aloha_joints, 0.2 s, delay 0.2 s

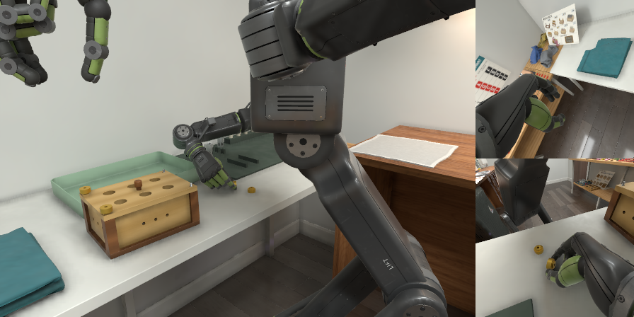R joints 24 40 -47 91 92 -107 -58, 228 -211 777, -61 -26 -75, -37 93 -1, 10, tips 15 30 124, 15 66 126, 7 44 66, -10 42 59, -21 40 54. L joints 73 138 -45 128 110 -72 19, 207 481 1176, 1 0 -100, -94 -33 -1, 34, tips 15 -22 124, 23 -71 125, 7 -71 125, -10 -41 66, -21 -39 60. Torso joints 435. Base. Camera -26 768 1192, 22 -92 -31, -97 -22 -3
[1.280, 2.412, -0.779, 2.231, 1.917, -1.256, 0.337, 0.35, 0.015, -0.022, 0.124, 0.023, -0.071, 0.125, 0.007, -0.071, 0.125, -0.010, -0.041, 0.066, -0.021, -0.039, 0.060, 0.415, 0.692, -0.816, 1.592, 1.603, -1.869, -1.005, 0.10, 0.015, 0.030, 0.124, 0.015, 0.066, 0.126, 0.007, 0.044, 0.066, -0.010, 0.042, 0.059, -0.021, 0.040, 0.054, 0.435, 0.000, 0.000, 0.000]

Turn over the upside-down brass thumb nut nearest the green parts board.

[1.280, 2.412, -0.779, 2.231, 1.917, -1.256, 0.337, 0.35, 0.015, -0.022, 0.124, 0.023, -0.071, 0.125, 0.007, -0.071, 0.125, -0.010, -0.041, 0.065, -0.021, -0.039, 0.060, 0.431, 0.704, -0.849, 1.587, 1.618, -1.847, -1.012, 0.14, 0.015, 0.027, 0.124, 0.015, 0.069, 0.126, 0.006, 0.044, 0.067, -0.010, 0.042, 0.059, -0.021, 0.040, 0.054, 0.435, 0.000, 0.000, 0.000]
